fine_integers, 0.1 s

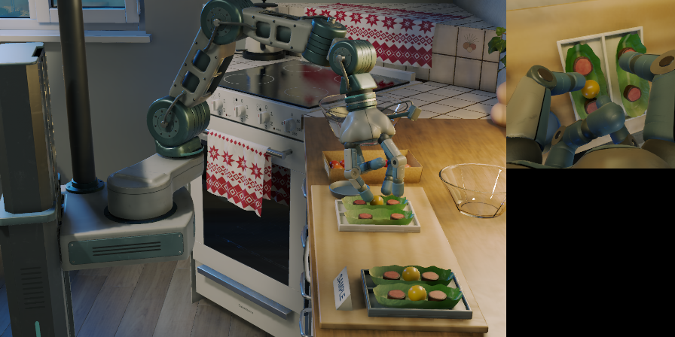R 511 -218 58, 12 -32 -94, -93 -37 0, 27, tips 0 -22 157, 58 0 157, 0 24 161, 23 0 98. Base. Camera 14 -1456 566, 19 92 -33, 98 -20 0
51052,-21800,5833,24102,-16393,4217,2697,0,-2210,15721,5755,0,15735,0,2388,16051,2345,0,9810,0,0,0

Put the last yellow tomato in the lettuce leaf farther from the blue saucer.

52082,-20194,8427,24098,-16401,4236,2860,0,-2227,15721,5762,0,15685,0,2588,15851,2336,0,9808,-7,0,3
